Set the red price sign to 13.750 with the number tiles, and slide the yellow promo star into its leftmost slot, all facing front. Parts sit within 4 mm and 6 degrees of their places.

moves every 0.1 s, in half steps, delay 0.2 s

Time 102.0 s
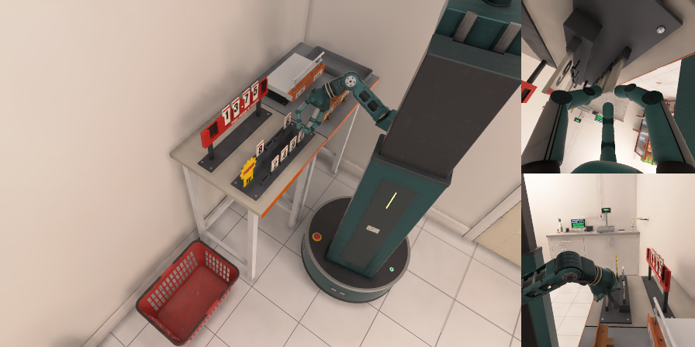C555 R550752483456568442580500440024t500480652i517510652m482510652e638733467

hold
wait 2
R500500500t500504500i496498500m504498500
R500502500
Rt500504500i496498500m504498500
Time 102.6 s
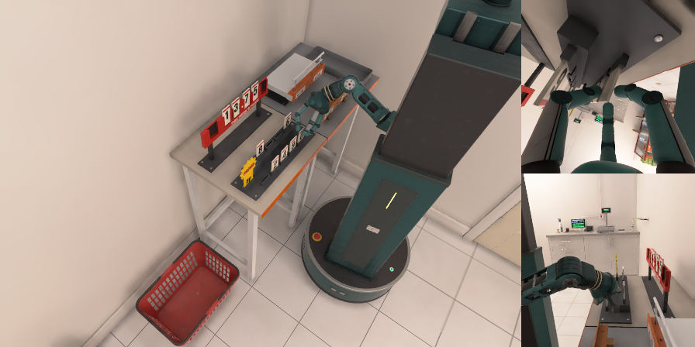C555 R550754483456568442580500440024t500480652i517510652m482510652e639733466

Rt500504500i496498500m504498500
Rt500504500i496498500m504498500
Rt500504500i496498500m504498500
Rt500504500i496497500m504497500
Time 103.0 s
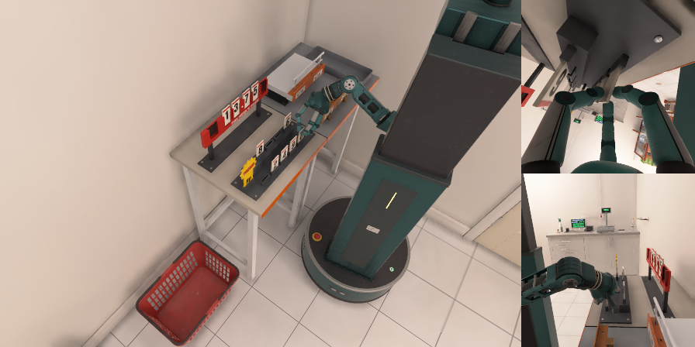C555 R550755483456568442580500440015t500484652i513508652m486508652e639733466

Rt500499500i499500500m505497500
Rt500499500m505497500
R500498500m506497499
R500486500t500505498i495497497m504497497
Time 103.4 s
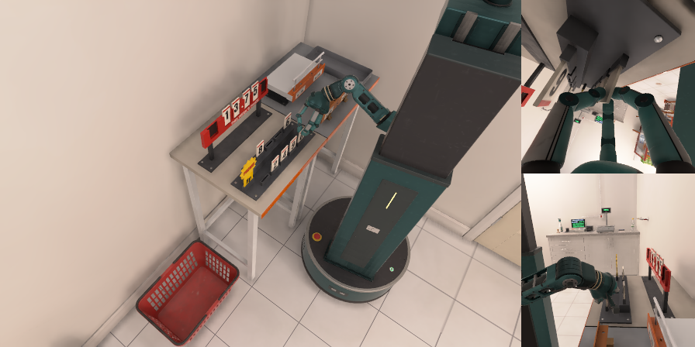C555 R550755483456568442580500440008t500486653i510506653m490506653e639733466

R500470500t500512494i487492492m511493492
R498452501t500518491i480489487m518490487
R494436505t500519490i481489487m519488486
R482422518i483490488
